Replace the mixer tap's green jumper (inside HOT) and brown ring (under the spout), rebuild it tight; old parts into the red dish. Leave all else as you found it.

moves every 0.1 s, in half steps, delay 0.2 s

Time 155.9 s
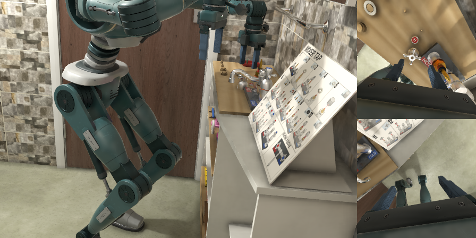C522 R529556526500600500458500409110e481523473 L576583612500600500554500416063e552534684

L495508507500460500500
L497508505500460500500
L497510503500462500500
L497510503500462500500
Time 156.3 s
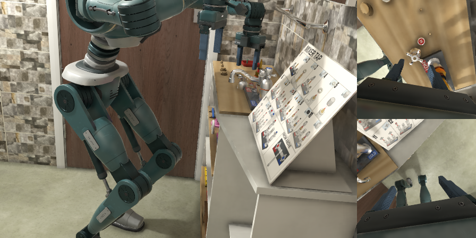C522 R529556526500600500458500409110e481523473 L575585614500600500576500435063e551534685

L498510504500462500500
L498510504500462500500
L498512501500462500500
L500516500500474500500
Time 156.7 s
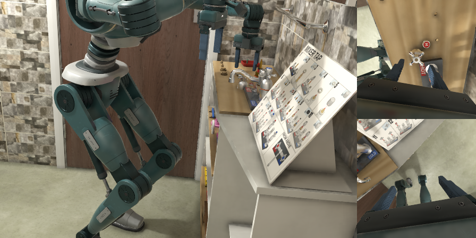C522 R529556526500600500458500409110e481523473 L574587614500600500591500459063e551535686

L500518500500486500500
hold
L500504500
hold
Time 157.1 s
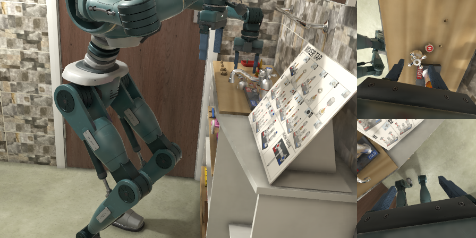C522 R529556526500600500458500409110e481523473 L574590615500600500598500478063e550536686

hold
L501516502500506500500
L503534503499510498500
L501552502500508500500
L501558502
